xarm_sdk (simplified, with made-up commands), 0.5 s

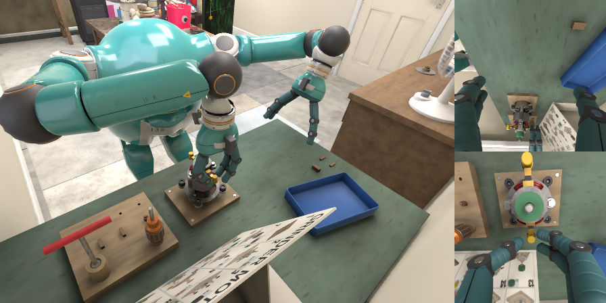R 528 -51 121, 0 1 -100, -11 99 1, 18, tips 0 -18 146, 12 17 147, -12 17 147. L 468 222 132, 6 -42 -90, 99 11 1, 126, tips 0 75 145, 12 -74 147, -12 -74 147. Base. Camera 854 -263 526, -62 45 -65, 54 84 7
right.set_servo_cartesian([528.3, -51.1, 120.8, 179.6, 0.2, -173.9])
right.set_gripper_position(123)
right.move_thumb(0.0, -18.2, 145.6)
right.move_index(11.5, 17.1, 146.5)
right.move_middle(-11.5, 17.1, 146.5)
left.set_servo_cartesian([468.3, 222.4, 132.3, 179.5, 25.2, 96.3])
left.set_gripper_position(850)
left.move_thumb(0.0, 75.1, 145.4)
left.move_index(11.5, -74.0, 146.6)
left.move_middle(-11.5, -74.0, 146.6)
base.move(0.0, 0.0, 0.0)

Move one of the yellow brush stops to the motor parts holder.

right.set_servo_cartesian([528.9, -51.1, 120.4, 179.5, 0.3, -173.9])
right.set_gripper_position(43)
right.move_thumb(0.0, -11.2, 145.6)
right.move_index(11.5, 10.6, 146.6)
right.move_middle(-11.5, 10.6, 146.6)
left.set_servo_cartesian([468.3, 222.3, 132.1, 179.5, 25.2, 96.4])
base.move(0.1, 0.0, 0.0)
